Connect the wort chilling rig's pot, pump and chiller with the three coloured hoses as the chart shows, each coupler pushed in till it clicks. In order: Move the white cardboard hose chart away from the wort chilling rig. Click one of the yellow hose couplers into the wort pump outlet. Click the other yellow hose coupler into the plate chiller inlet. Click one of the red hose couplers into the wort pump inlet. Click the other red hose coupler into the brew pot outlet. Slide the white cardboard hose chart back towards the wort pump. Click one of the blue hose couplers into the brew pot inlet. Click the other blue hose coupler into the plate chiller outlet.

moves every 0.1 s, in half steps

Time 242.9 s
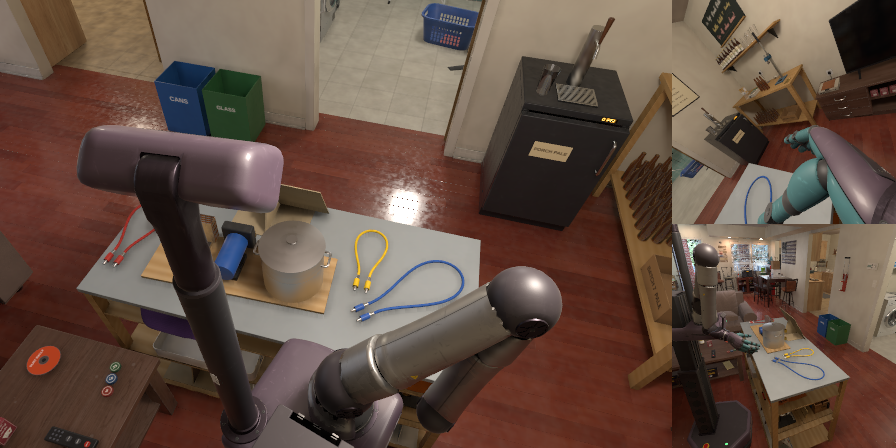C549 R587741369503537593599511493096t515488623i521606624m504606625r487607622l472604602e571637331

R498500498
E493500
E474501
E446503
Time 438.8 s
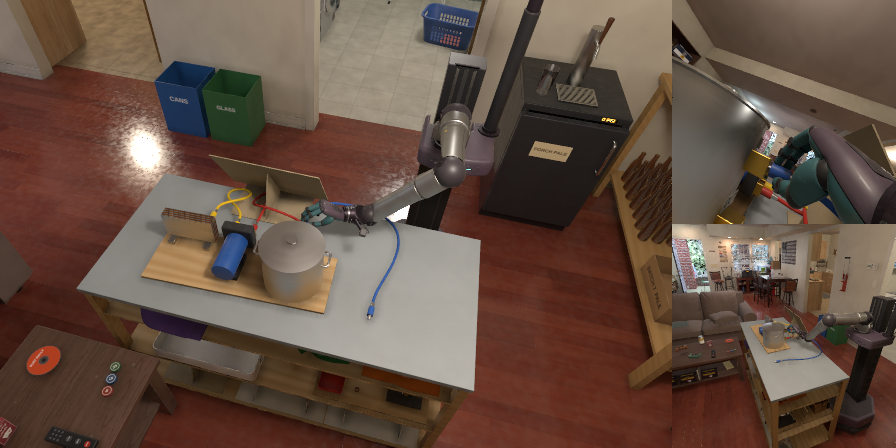C549 R485800511413545479453412505014t514531624i523559625m504559626r490543556l478542551e599736513

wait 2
R501498497
R502498493498498501500
R502498489
R501498487499498498500
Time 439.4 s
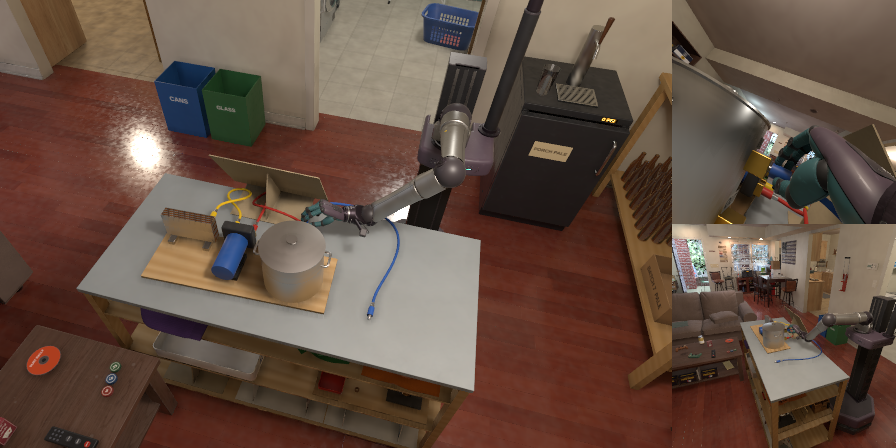C549 R485800511413545479453412505014t513530624i523559625m504559626r490543556l478542551e599737513

R499496486498500488500
R497494486495500476500
R495494487493500466500
R495494487491498461500
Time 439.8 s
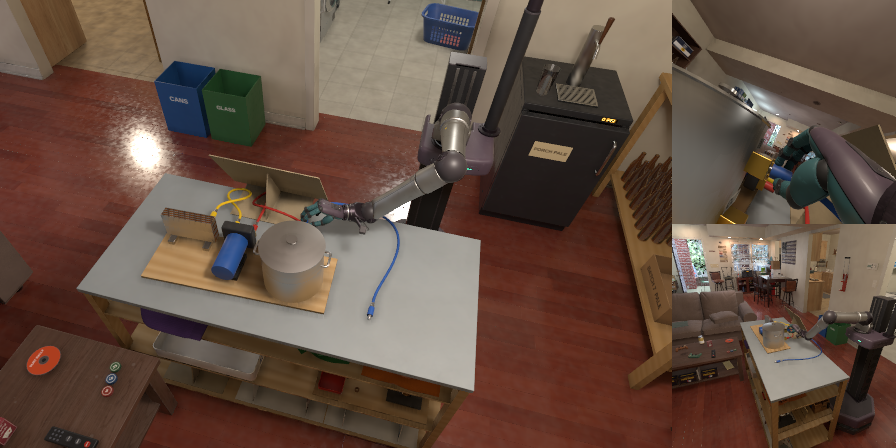C549 R484800510418554479444417507014t512530624i523558625m504559626r490543556l478542551e599730514

R494494485492498458500
R494494485492498458500t509532487m502485492
R493496483492498458500
R493496483490498459500
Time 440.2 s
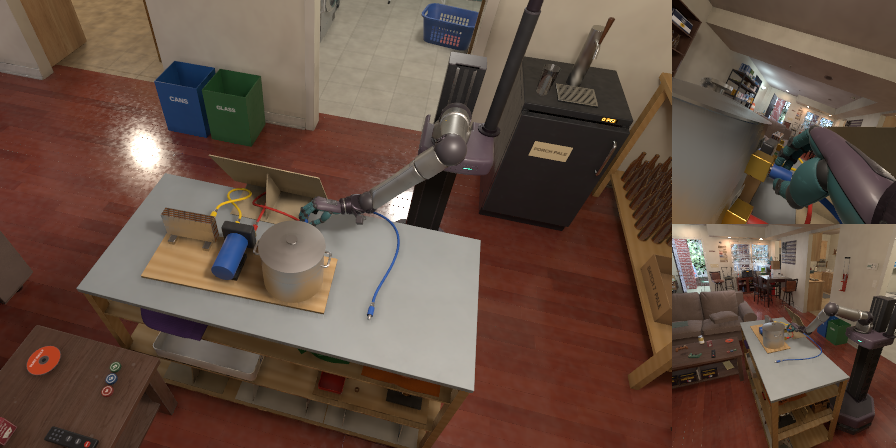C549 R484799510433570476427433510014t512530624i523558625m507559626r490543556l478542551e596717519

R495496483490498459500
R495498482493498460500
R497498482495498472500
R500500483
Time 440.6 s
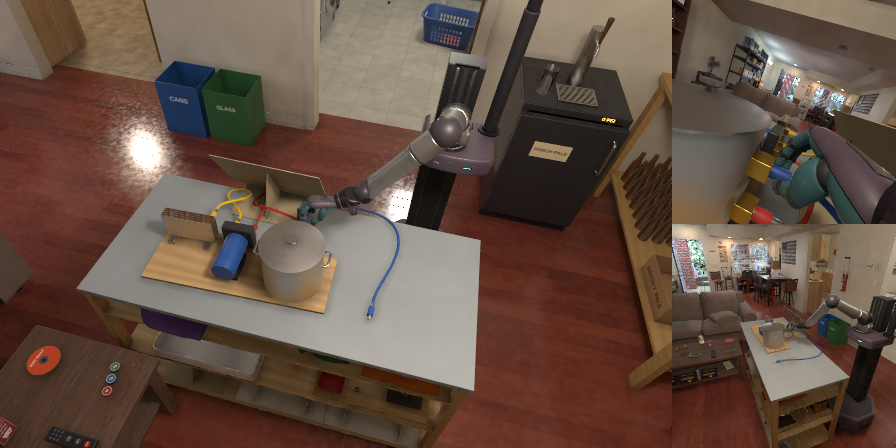C549 R483799510449581472414451513014t513529624i523558624m508559625r490543556l478542551e591706525

R503500490t510532487
R504500499
R506500504
R505500509499498498500
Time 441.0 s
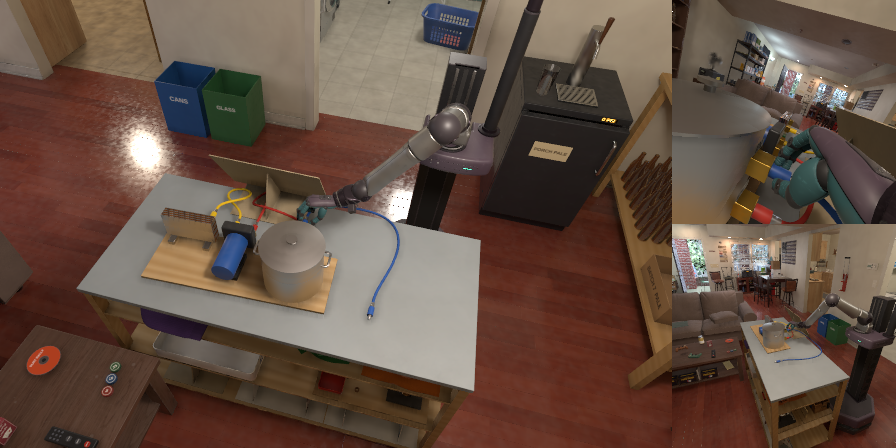C549 R483799510451582472413452513014t514530624i523558625m508559625r490543556l478542551e590704526

hold
hold
hold
hold
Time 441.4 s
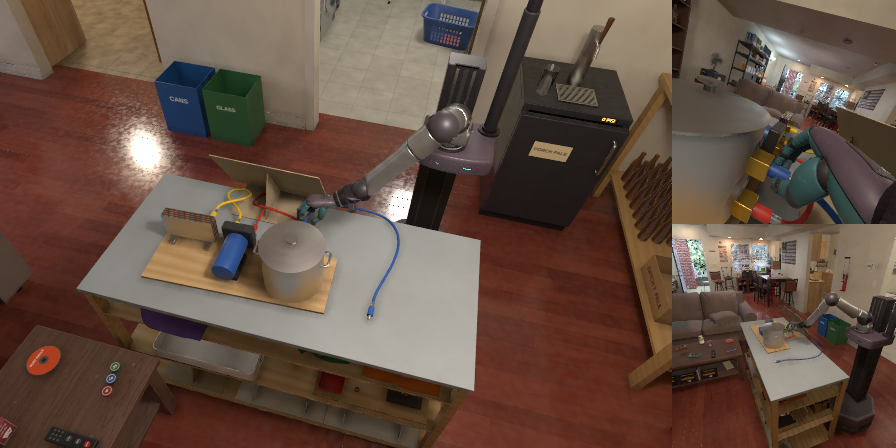C549 R483799510451582471413453513014t515530624i523559625m508559625r490543556l478542551e589704527

Rt504517495i499493498m498492496
R504500500t499500500i500499500m500499500
Rt500498500i500502500m500502500
Rt500496500i500504500m501504500
Rt500491500i500511500m500512499r500499502l500499501
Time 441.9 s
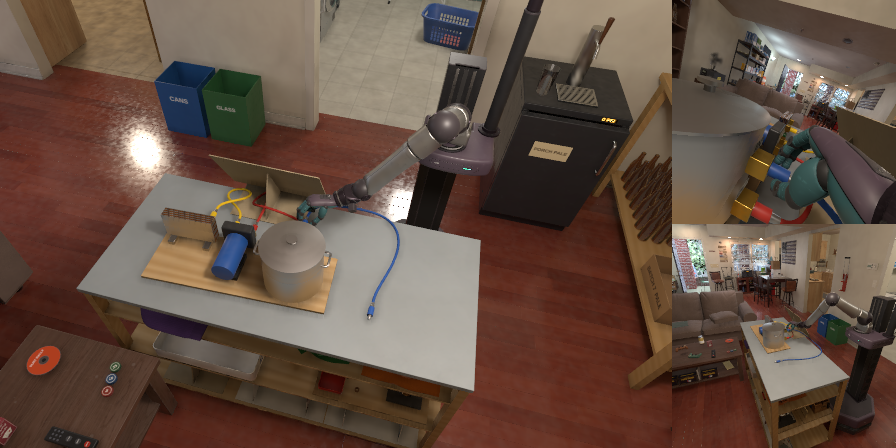C549 R484799510451582471413453513021t515527625i524562625m508563626r490543556l478542551e589703527

R503498503t500493500i500513500m500513499r500497503l501497503
R509486512t500496500i500508500m499508500r500498506l500499504
R519472521m499502500r500499504l501498504
R537458522499500498500t500501500i500499500m499498500r500500503l501499506
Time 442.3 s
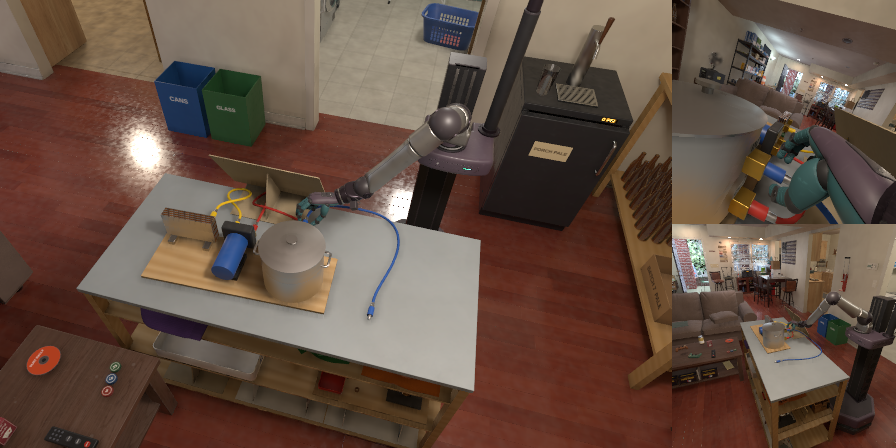C549 R485797512451583471413453513036t515521625i524572625m507573625r490540561l478540555e590701528

R553454514500502496500r500501504
R571474485499504492500m499499500
R588502455499506487500r500500502e594500470
R594524433501506485500r500500502e610530453
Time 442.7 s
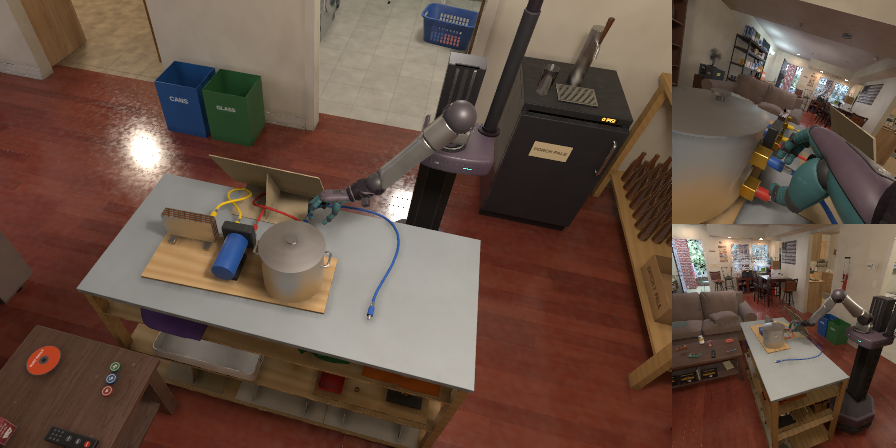C549 R498794509455585472411458515035t515522625i524571625m506571625r490541565l479539559e600695528

R598534426501508485500r500499501e625550447
R588534429501508485500e629566450
R581530432499506487500e614562462
R576528430499504487500e573532483
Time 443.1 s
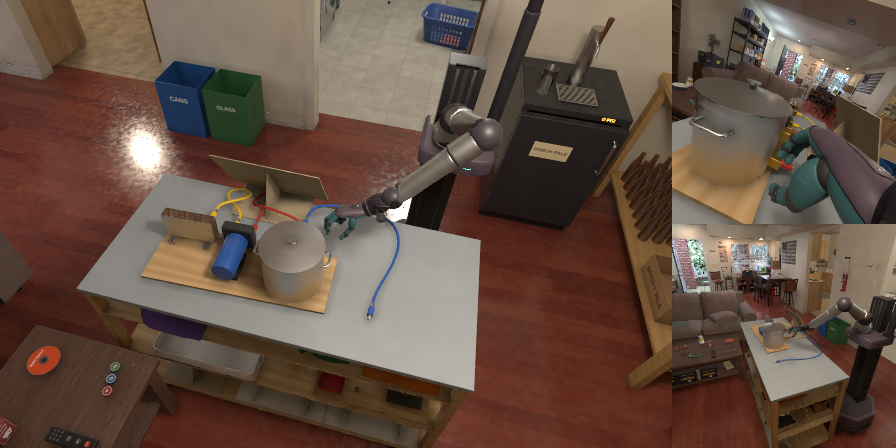C549 R512800497461588474408465519035t515522625i524571625m506571625r490540566l479539559e620704520

R577530423499504486500e517490504
R579534416500506483500e472464517
R581538411502508482500
R577538406503508480500
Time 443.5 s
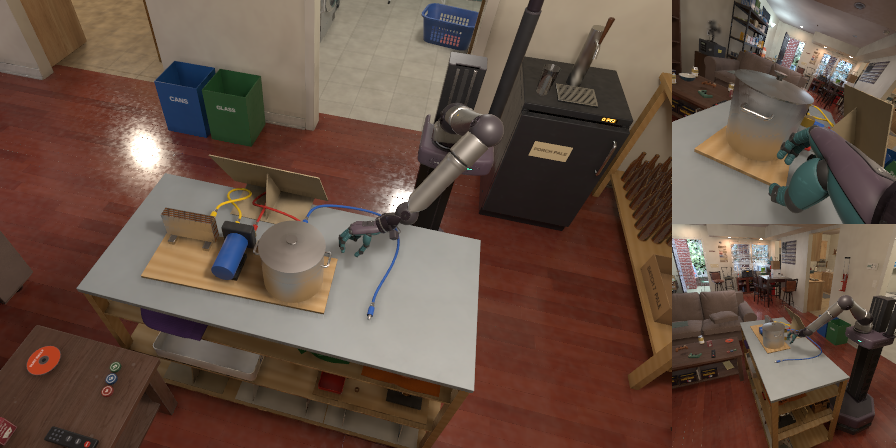C549 R526806482468591475406473522035t515522625i524571625m506571625r490540566l479539559e620701521

R572538399503506480500
R565538396503506480500
R559538391503506480500
R555536393501506480500
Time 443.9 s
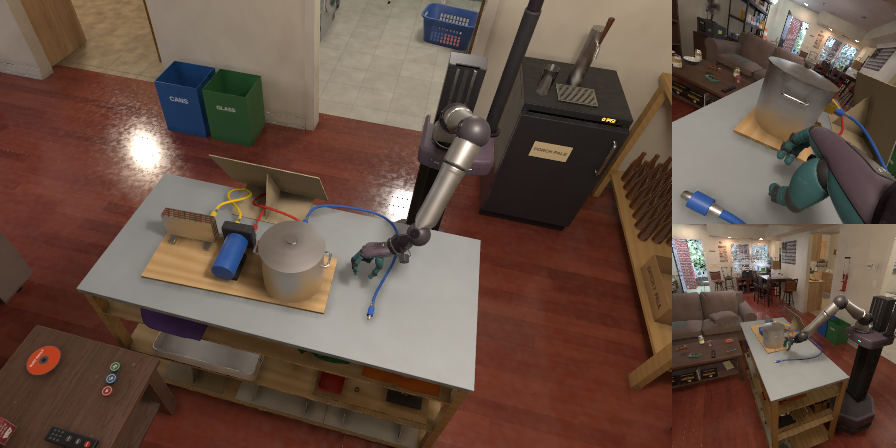C549 R537812463478595478405484525035t515522625i524571625m506571625r490540566l479539559e610703521

R555534397501504480500e466556479
R551532411500504483500
R545526429501502485500
R534518450500502489500
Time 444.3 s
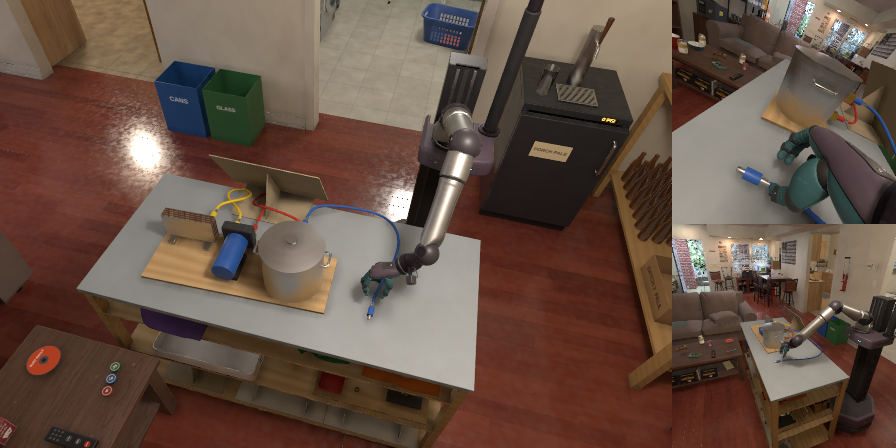C549 R545818449486597479404493527035t515522625i524571625m506571625r490540566l479539559e605712518

R520508473
hold
R502500499
hold
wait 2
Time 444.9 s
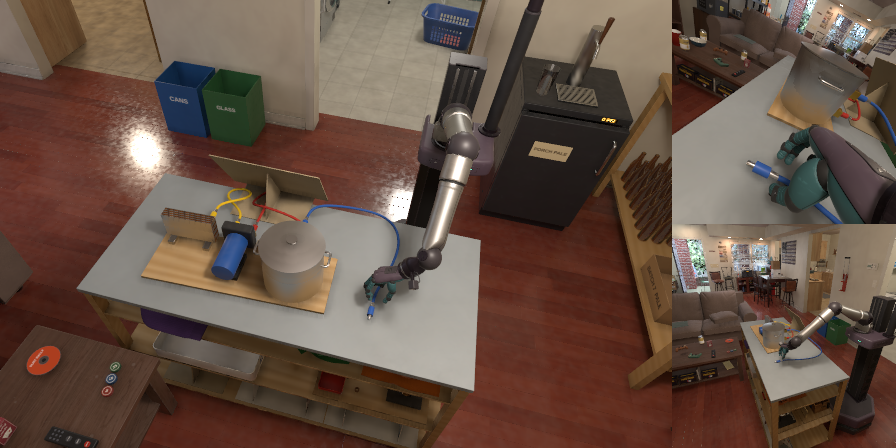C549 R547819446488597479404494527035t515522625i524571625m506571625r490540566l479539559e605715517

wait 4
R488514492
R478530483499498498500
R473542480
R476544482499496498500
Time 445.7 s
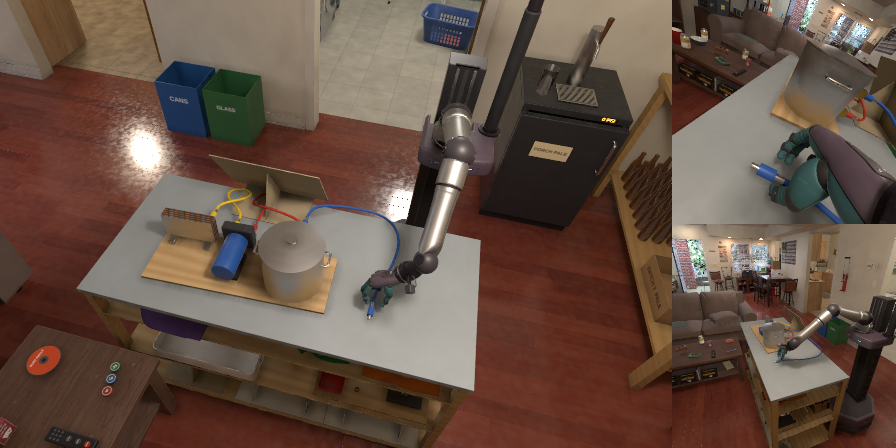C549 R544823444489597479404495527035t515522625i524571625m506571625r490540566l479539559e602720516

R485540489
R492536495498498501500
R497530497
R497524499
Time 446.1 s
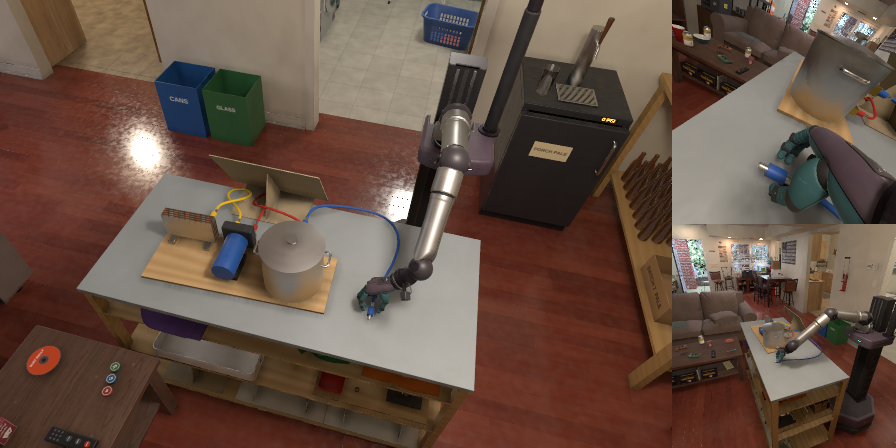C549 R542829442489597478404495526035t515522625i524571625m506571625r490540566l479539559e600727514

hold
R499506503
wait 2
R501500502
Rt500506500i500495500m500495500
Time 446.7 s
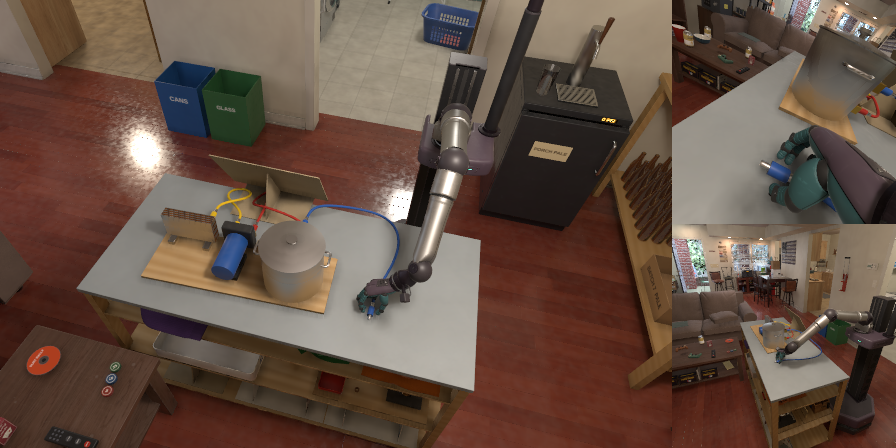C549 R542831442489597478403495526034t515522625i524571625m506571625r490540566l479539559e600728514

R501498502
Ri500495500m500495500
Rt500505500i500495500m500495500
Rt500505500i500495500m500495500
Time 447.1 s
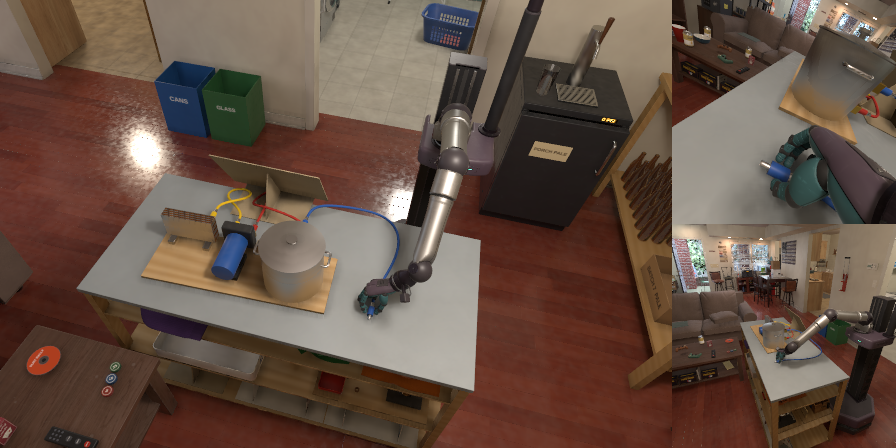C549 R542831442489597478403495526021t515529625i524565625m506565625r490540566l479539559e600728514

Rt500505500i500495500m500495500
Rt500502500i500495500m500495500
Rt500507498i499497499m500497499
Rt502519493i499493497m500492496r500500498l500501498
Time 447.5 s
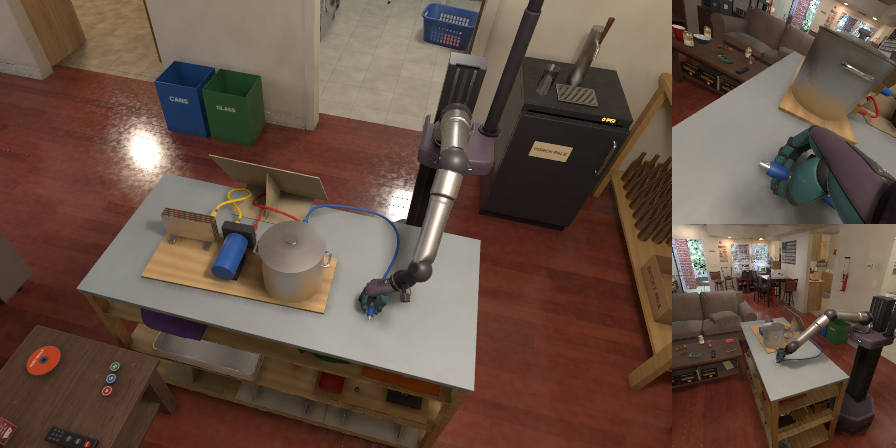C549 R542831442489597478403495526017t515530625i524562626m506562626r490540566l479539559e600728514

Rt503530488i498488495m499488494r500500497l501500497
Rt503531487i498486495m499486493
R499486503i497484495m499485493r500500497l501500497
R499468503r500500497e509482501
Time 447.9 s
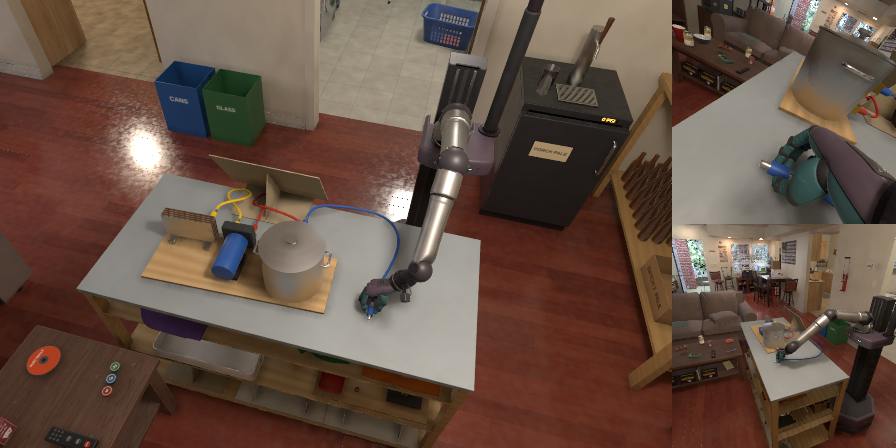C549 R542830442489597478403495526015t515532624i523562625m506562625r490540562l479539556e600728514

R506442510500506500500l500500498e516456509
R520416524500514500500i498485494r500500497l500500498
R533398541501524502500
R545388555501532502500r500501497l500501498
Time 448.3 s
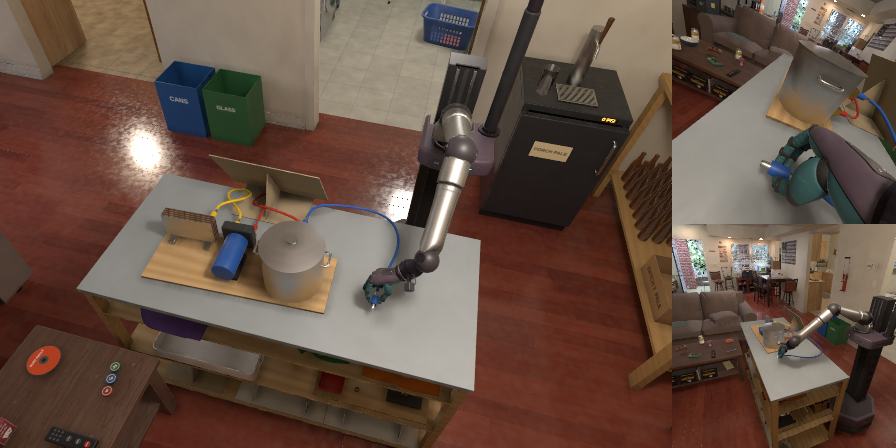C549 R546817446486597478406494534015t515532624i523562625m506562625r490540559l479539553e603717516

R553388565503538501500
R559388574503542501500
R565392578503546501500r500501499l500501499e542418537
R566396582502548499500e543424539
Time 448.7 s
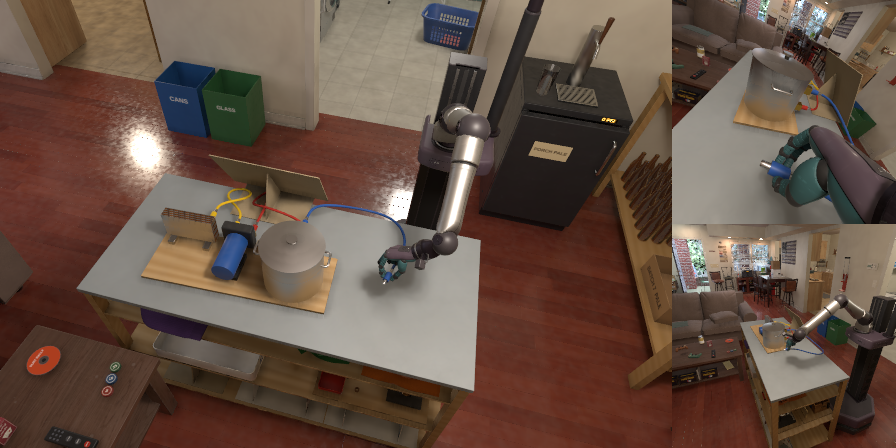C549 R556798458481597483417494555015t515532624i523562625m506562625r490541557l479541552e610702522

R569402585502550499500
R570408587502550499500r499501499l500501499
R573414588502550499500e519440544
R573422588502550499500e507444545
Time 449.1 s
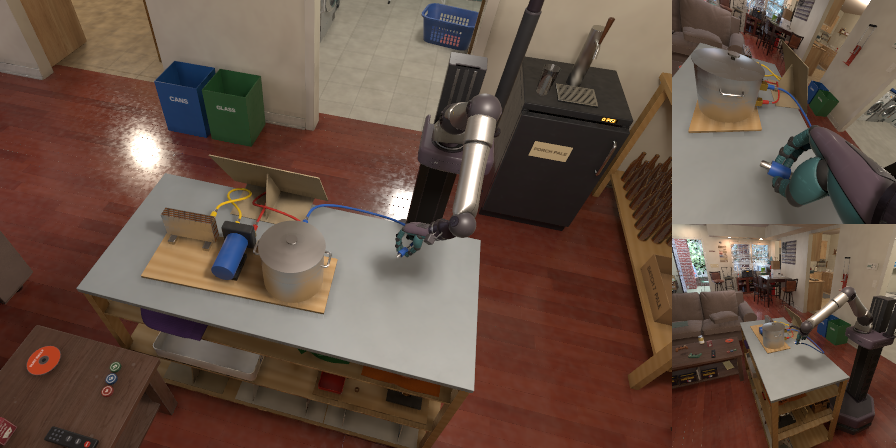C549 R568783472477597489436494576015t514532624i523561625m506562625r490542556l478542551e616689530

R568432581502546499500
R557444570502540499500
R541460551502530499500
R522478530
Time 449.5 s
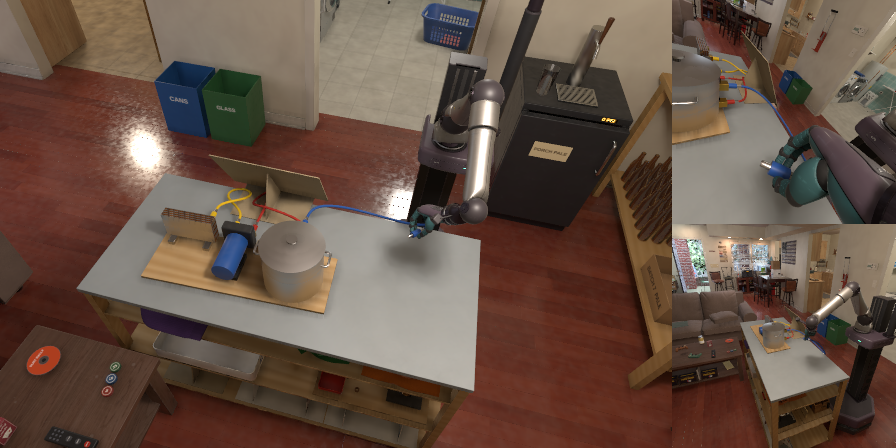C549 R577774483475597494453494588015t514532624i523561625m506562625r490542556l478542551e617682536

hold
hold
hold
Rt505530488r500501500
R499498503 B500497500
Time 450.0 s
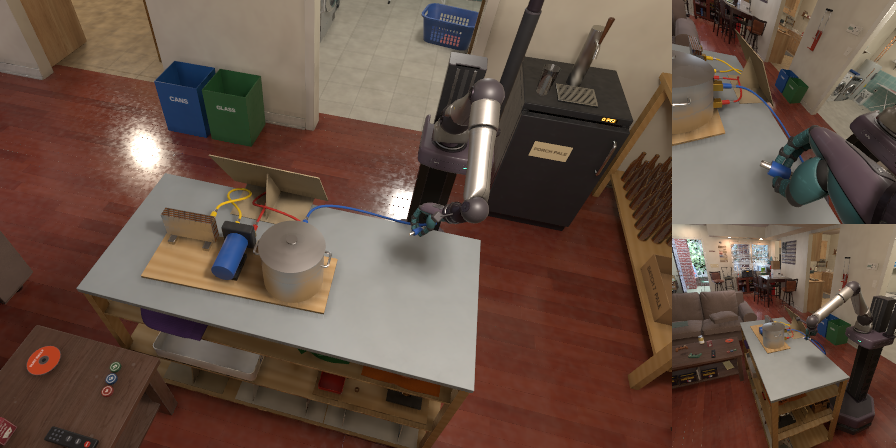C549 R577774483475597495455493589015t514532624i523561625m506562625r490542556l478542551e618681537

B500492500
B500487500
B499481500
B499475500
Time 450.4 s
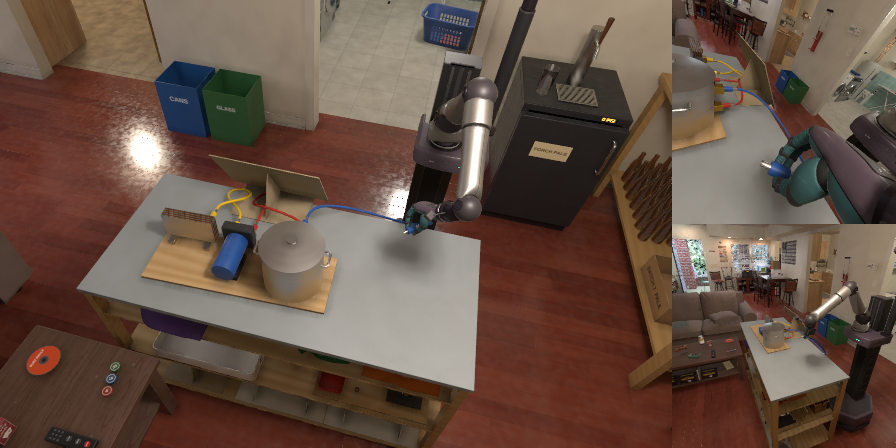C549 R571774485475597495455493589015t514532624i523561625m506562625r490543556l478542551e612681538

B499470500
B499466500
B499461500
B499456501
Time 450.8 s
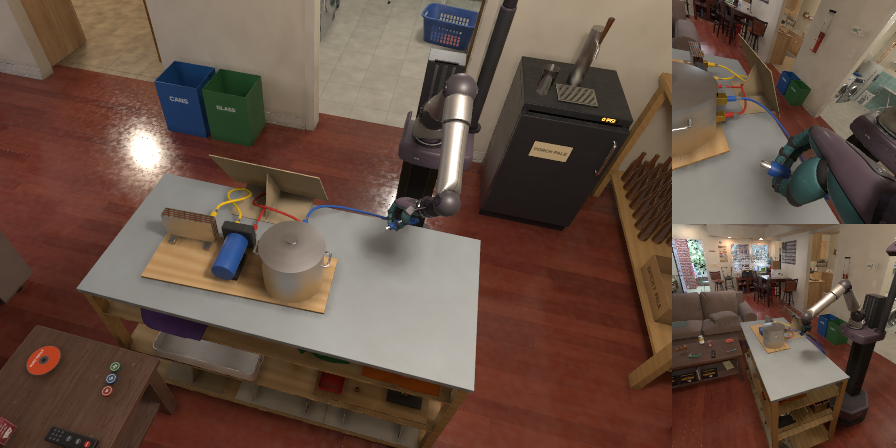C549 R556774489475597495455493589015t514532624i523561625m506562625r490543556l478542551e598681542

B499452501
B499448500
B499444500
Rt506530487m499485492 B499440500
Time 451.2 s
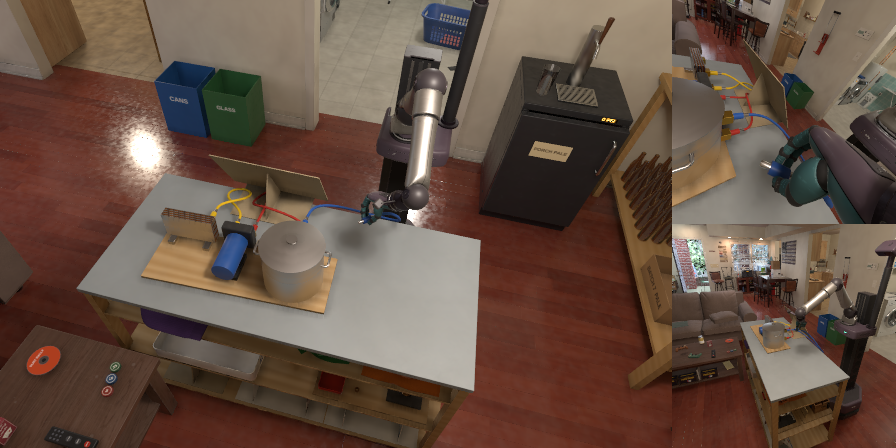C549 R533774495475597495455493589015t515532624i523561625m506562625r490543556l478542551e577681548

B499437501
B499434501
B498432500
B498430500
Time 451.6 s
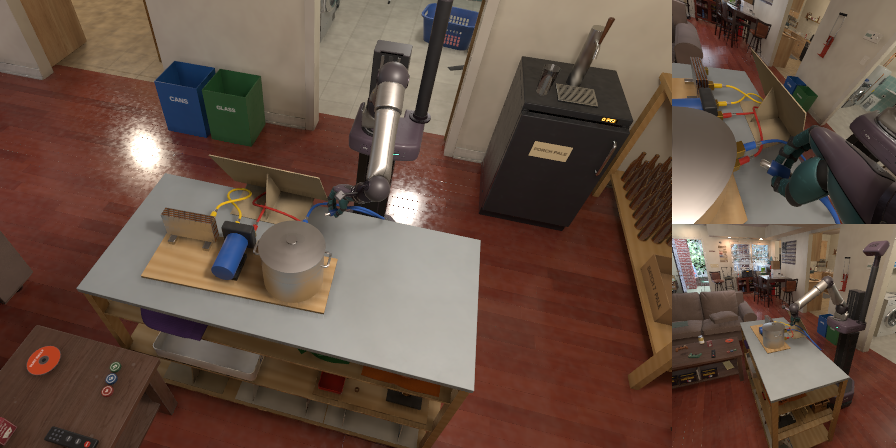C549 R505774503475597495455493589015t516532624i523562625m506562625r490543556l478542551e549681555

B498428501
B499427501
B499427500
Rt503530487m500486494 B498426500
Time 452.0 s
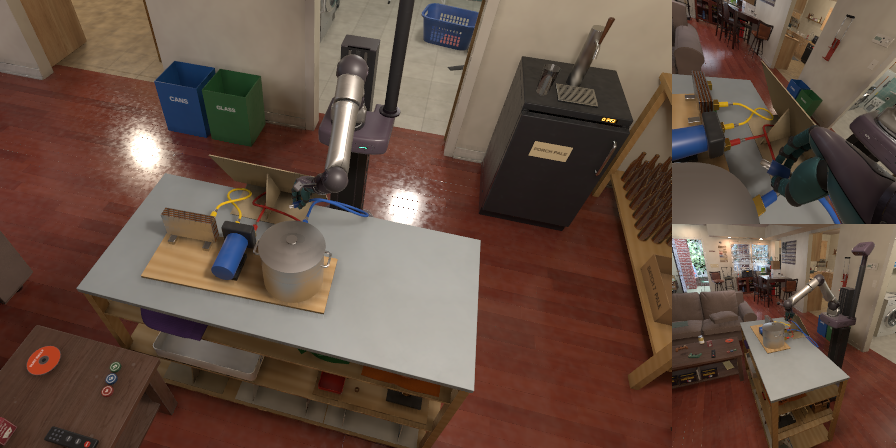C549 R475774511475597495455493589015t516532624i523562625m506561625r490543556l478542551e519681563

B498426501
B498427501
B499428500
B499428500
